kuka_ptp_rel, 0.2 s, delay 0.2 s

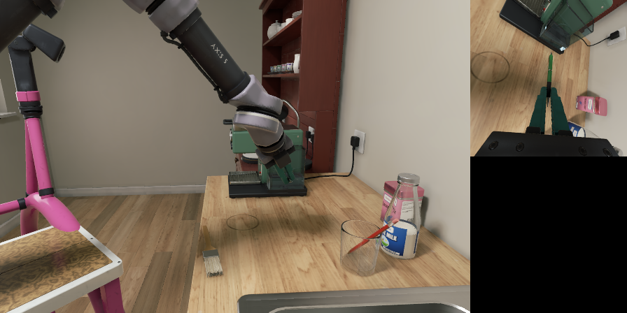R joints -71 38 -1 100 -98 -22 -145, 398 615 1061, -9 64 -76, 51 68 52, 8. Camera 783 -5 1316, -65 71 -27, 74 68 -1

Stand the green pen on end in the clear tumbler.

PTP_REL {A1 -10.86, A2 1.88, A3 -16.38, A4 -3.11, A5 -13.96, A6 -2.92, A7 7.22}
GRIP(0.5)
